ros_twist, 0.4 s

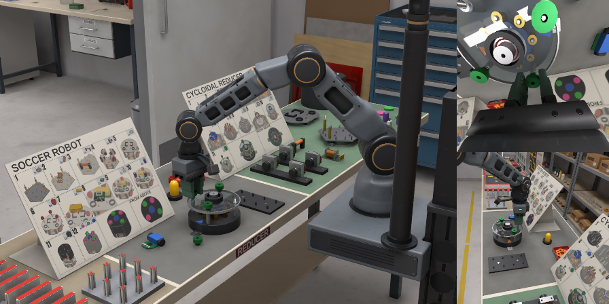R 487 279 92, -1 0 -100, 15 99 -1, 23. Base. Camera -544 1677 899, 51 -78 -37, -84 -54 -2

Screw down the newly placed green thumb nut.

twist: {linear: {x: 0.000, y: -0.001, z: 0.000}, angular: {x: -0.02, y: -0.01, z: -2.21}}
gripper: {position: 0.019}
cmd_vel: {linear: {x: 0.000, y: 0.000}, angular: {z: 0.000}}
